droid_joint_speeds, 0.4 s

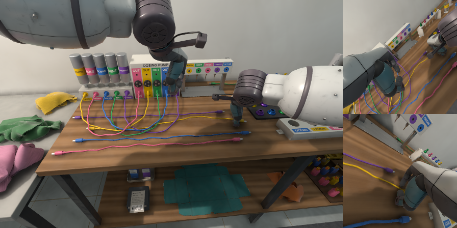R joints 125 59 -98 113 48 -83 79, 760 -329 800, -6 -14 -99, 92 -39 0, 4, tips 24 40 133, 27 76 135, 9 54 92. L joints 152 30 -106 112 75 -62 69, 720 -60 988, 0 0 -100, -94 34 0, 5, tips 24 -40 133, 27 -76 135, 8 -54 93. Torso joints 287. Base. Head -5 38. Camera 261 -7 1248, 78 -6 -62, -8 -100 0

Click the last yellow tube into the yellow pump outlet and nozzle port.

[0.00, 0.00, 0.00, 0.00, 0.00, 0.00, 0.00, 1.00, 0.000, 0.014, 0.000, 0.000, -0.011, 0.000, 0.000, 0.000, 0.000, 0.00, 0.00, 0.00, 0.00, 0.00, 0.00, 0.00, 0.96, 0.000, 0.000, 0.000, 0.000, 0.000, 0.000, 0.000, 0.000, 0.000, 0.000, 0.000, 0.000, 0.000, 0.00, 0.00]
